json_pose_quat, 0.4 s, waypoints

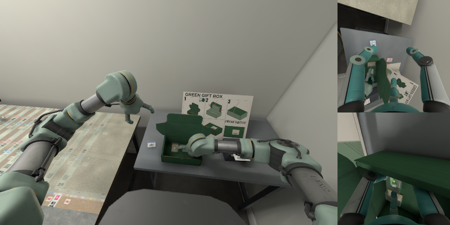R 534 -92 23, 47 -1 -88, -76 51 -40, 46, tips 0 -8 147, 7 4 147, -66 39 146. L 541 210 285, 46 9 -88, 65 65 40, 96, tips 0 42 154, 43 -25 153, -66 -38 147. Base. Head 6 41. Camera 110 9 681, 74 7 -66, 10 -99 0
{"right": {"position": [0.534, -0.092, 0.023], "rotation": [0.207, -0.481, 0.843, -0.121], "gripper": 0.046, "thumb": [0.000, -0.008, 0.147], "index": [0.007, 0.004, 0.147], "middle": [-0.066, 0.039, 0.146]}, "left": {"position": [0.541, 0.210, 0.285], "rotation": [0.196, 0.396, 0.886, 0.140], "gripper": 0.096, "thumb": [0.000, 0.042, 0.154], "index": [0.043, -0.025, 0.153], "middle": [-0.066, -0.038, 0.147]}, "base": [0.000, 0.000, 0.000], "head": [0.100, 0.720]}

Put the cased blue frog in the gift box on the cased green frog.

{"right": {"index": [0.006, 0.004, 0.147]}, "left": {"rotation": [0.196, 0.396, 0.886, 0.141], "gripper": 0.051, "thumb": [0.000, 0.008, 0.147], "index": [0.012, -0.008, 0.149]}}
